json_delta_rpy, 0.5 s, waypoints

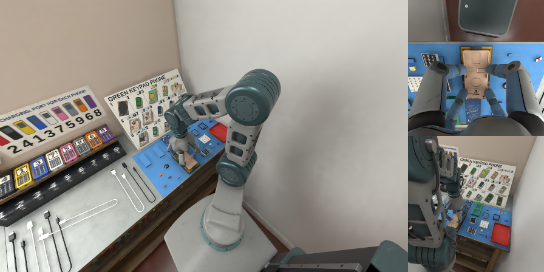R 393 -35 51, 0 0 -100, 58 81 0, 61, tips 0 -40 158, 41 0 158, 0 40 158, -40 0 158. Base. Camera 4 119 666, 54 -37 -76, -57 -82 0

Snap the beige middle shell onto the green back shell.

{"arm": {"position": {"x": 0.2, "y": 0.1, "z": -6.3}, "grip": 0.29, "thumb": {"thumb_x": 0.0, "thumb_y": 3.9, "thumb_z": -1.0}, "index": {"index_x": -6.0, "index_y": 0.0, "index_z": -1.7}, "middle": {"middle_x": 0.0, "middle_y": -6.9, "middle_z": -1.8}, "ring": {"ring_x": 5.9, "ring_y": 0.0, "ring_z": -1.7}}, "base": {"forward": 0.1, "left": 0.0, "turn_left": 0.0}}
